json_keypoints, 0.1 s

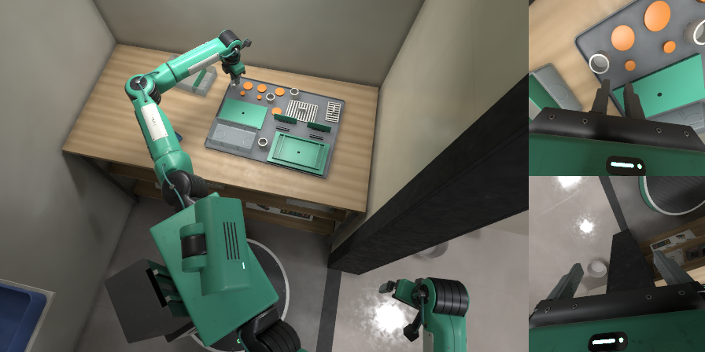R 434 -334 1092, 0 0 -100, -53 85 0, 110. L 474 698 900, 0 1 -100, 9 -100 -1, 22. Base. Camera 111 -166 2014, 19 34 -92, 85 -52 -1
{"right": {"points": [434.4, -334.2, 1212.2, 468.6, -389.3, 1092.1, 399.2, -279.3, 1092.2]}, "left": {"points": [473.4, 697.7, 1020.3, 475.3, 677.5, 900.1, 471.7, 719.4, 900.4]}, "base": [0.0, 0.0, 0.000]}

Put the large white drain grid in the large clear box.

{"right": {"points": [434.1, -334.1, 1212.3, 468.3, -389.1, 1092.2, 398.9, -279.2, 1092.4]}, "left": {"points": [506.4, 657.0, 1020.3, 505.0, 636.6, 900.2, 508.0, 678.6, 900.4]}, "base": [-0.1, 0.0, 0.000]}
